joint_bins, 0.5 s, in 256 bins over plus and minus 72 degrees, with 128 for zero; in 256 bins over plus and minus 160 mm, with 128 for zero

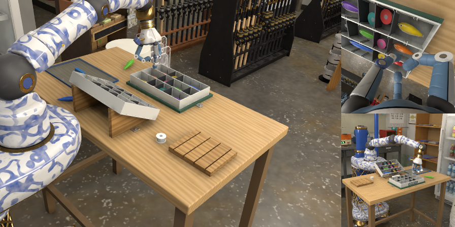R joints -17 67 6 38 -22 82 -53, 671 132 77, 0 -30 -95, 23 93 -29, 9, tips 0 0 146, 16 10 108, -16 9 109. Torso joints 503. Base. Camera -218 -768 647, 63 56 -53, 69 -72 6

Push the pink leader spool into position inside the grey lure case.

136 118 124 146 143 113 176 17 128 128 128 128 128 128 128 128 128 128 128 128 128
